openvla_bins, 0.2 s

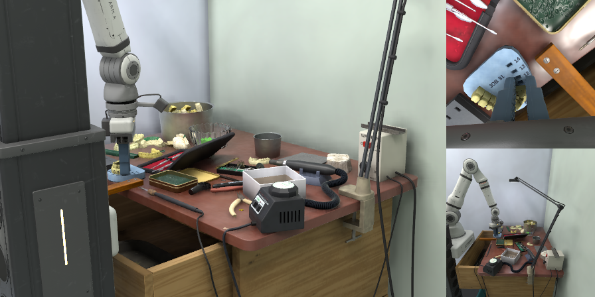R -219 43 1487, 1 96 27, 7 27 -96, 11. Base. Camera 469, -2 -96 -27

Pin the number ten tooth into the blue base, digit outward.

128 128 128 128 128 128 61 128 128 128
